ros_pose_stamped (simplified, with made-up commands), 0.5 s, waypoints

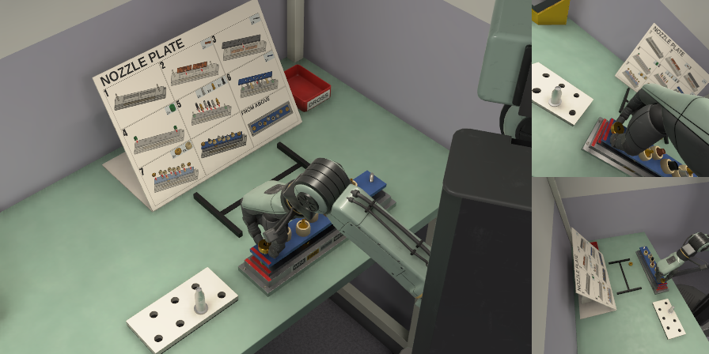R 217 415 90, 0 -1 -100, 55 83 0, 10, tips 19 35 148, 21 76 150, 8 53 81, -13 49 72. Base. Camera -728 100 1235, 68 22 -70, 30 -96 -2
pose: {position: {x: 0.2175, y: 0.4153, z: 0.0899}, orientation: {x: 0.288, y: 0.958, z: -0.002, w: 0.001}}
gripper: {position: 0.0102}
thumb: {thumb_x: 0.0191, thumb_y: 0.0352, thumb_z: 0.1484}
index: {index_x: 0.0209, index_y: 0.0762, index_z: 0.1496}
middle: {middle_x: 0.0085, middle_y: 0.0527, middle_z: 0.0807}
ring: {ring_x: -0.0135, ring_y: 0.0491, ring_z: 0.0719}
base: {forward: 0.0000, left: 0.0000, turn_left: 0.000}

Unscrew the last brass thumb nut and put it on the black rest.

pose: {position: {x: 0.2172, y: 0.4158, z: 0.1211}, orientation: {x: 0.273, y: 0.962, z: 0.000, w: -0.002}}
gripper: {position: 0.0000}
thumb: {thumb_x: 0.0204, thumb_y: 0.0464, thumb_z: 0.1456}
index: {index_x: 0.0229, index_y: 0.0654, index_z: 0.1464}
middle: {middle_x: 0.0085, middle_y: 0.0532, middle_z: 0.0762}
ring: {ring_x: -0.0135, ring_y: 0.0502, ring_z: 0.0687}
base: {forward: -0.0001, left: 0.0000, turn_left: 0.000}
